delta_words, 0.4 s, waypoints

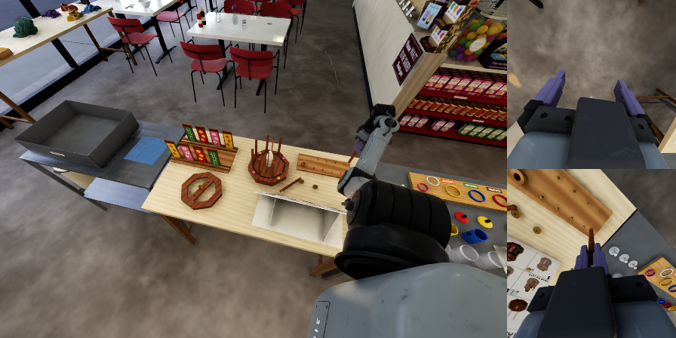R 511 697 612, 0 100 0, 84 0 55, 12. L -174 731 -179, -17 98 7, 41 0 91, 94. Base. Head -66 55. Camera 900, 0 82 57, 100 0 0

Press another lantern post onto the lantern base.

R left 2 away 1 close 12 L left 2 up 1 away 1 tipaway 0 B574519484
